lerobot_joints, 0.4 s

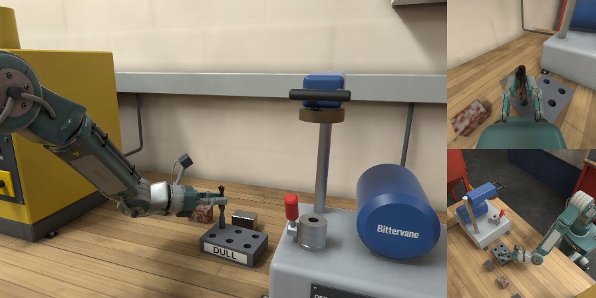R joints -9 36 104 62 -56 145, 671 -50 993, 76 -63 -17, -64 -77 -1, 18. Camera 76 -423 1315, 82 50 -27, 52 -85 -1
{"j1.pos": -8.6, "j2.pos": 36.3, "j3.pos": 103.8, "j4.pos": 61.9, "j5.pos": -56.3, "j6.pos": 145.3, "grip.pos": 26}

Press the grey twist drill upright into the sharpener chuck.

{"j1.pos": -8.5, "j2.pos": 35.2, "j3.pos": 103.7, "j4.pos": 62.5, "j5.pos": -55.7, "j6.pos": 144.2, "grip.pos": 0}
